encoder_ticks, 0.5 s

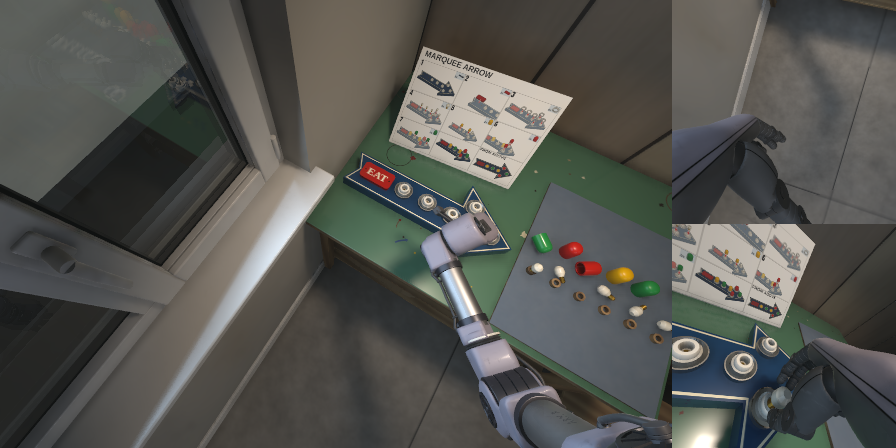R joints -3 10 84 -27 -73 81, 402 -436 895, -1 0 -100, 28 -96 0, 34, tips 15 23 124, 23 72 125, 5 71 125, -11 40 66, -27 38 59. L joints -34 0 51 6 -32 0, -168 256 660, -79 -9 -61, -61 -3 79, 96, tips 15 12 123, 26 -105 124, 5 -106 125, -16 -106 122, -40 -102 103. Torso joints 646. Base. Camera 214 -15 1733, 35 -10 -93, -27 -96 0
2017,2157,3007,1739,1214,2971,34,15,23,124,23,72,125,5,71,125,-11,40,66,-27,38,59,1656,2049,2625,2117,1686,2044,96,15,12,123,26,-105,124,5,-106,125,-16,-106,122,-40,-102,103,646,0,0,2048

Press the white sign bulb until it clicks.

1887,2317,3125,2149,1529,2325,34,15,23,124,23,72,125,5,71,125,-12,40,66,-27,38,60,1656,2048,2625,2117,1686,2044,96,15,12,123,26,-105,124,5,-106,125,-16,-106,122,-40,-102,103,646,0,0,2048
